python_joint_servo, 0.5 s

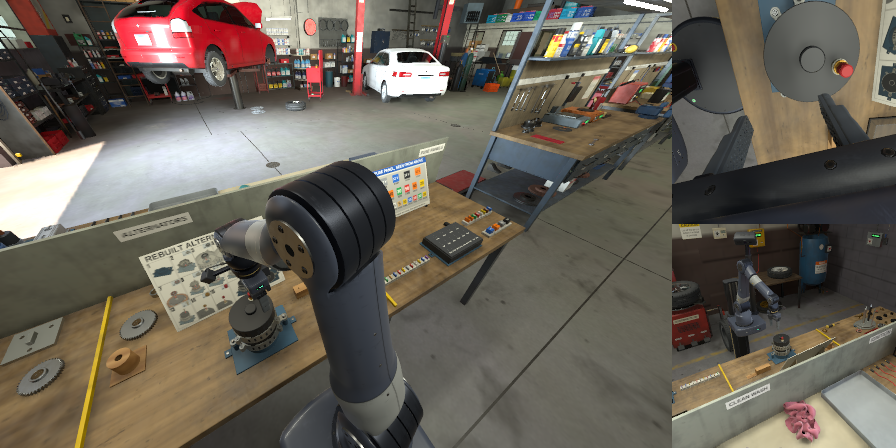R joints -18 21 98 0 60 97, 427 119 275, 1 0 -100, 98 20 1, 70. Torso joints 584. Base. Camera 15 111 821, 67 -39 -63, -50 -87 0
arm.servo_j([-0.312, 0.374, 1.706, -0.003, 1.053, 1.685])
arm.gripper.move(0.070)
torso.move(0.584)
base.move(0.000, 0.000, 0.000)

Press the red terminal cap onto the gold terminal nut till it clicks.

arm.servo_j([-0.314, 0.327, 1.757, -0.003, 1.055, 1.687])
